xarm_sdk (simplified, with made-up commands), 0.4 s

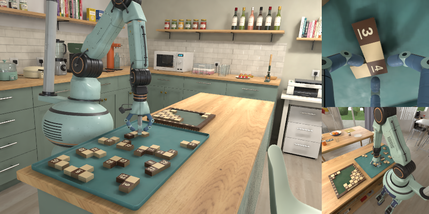R -48 -334 865, 0 -1 -100, 83 55 -1, 46, tips 0 -31 133, 27 16 133, -26 15 132. Base. Camera -940 -890 1245, 87 44 -24, 46 -89 5
arm.set_servo_cartesian([-47.9, -333.6, 865.1, -179.6, 0.4, 123.6])
arm.set_gripper_position(272)
arm.move_thumb(0.0, -30.9, 132.6)
arm.move_index(26.9, 15.6, 132.5)
arm.move_middle(-26.2, 15.3, 132.5)
base.move(0.0, 0.0, 0.0)

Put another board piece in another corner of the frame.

arm.set_servo_cartesian([-47.9, -333.6, 865.2, -179.6, 0.4, 123.6])
arm.set_gripper_position(218)
arm.move_thumb(0.0, -27.9, 132.6)
arm.move_index(22.9, 12.6, 132.5)
arm.move_middle(-22.2, 12.2, 132.5)
base.move(-0.1, 0.0, 0.0)
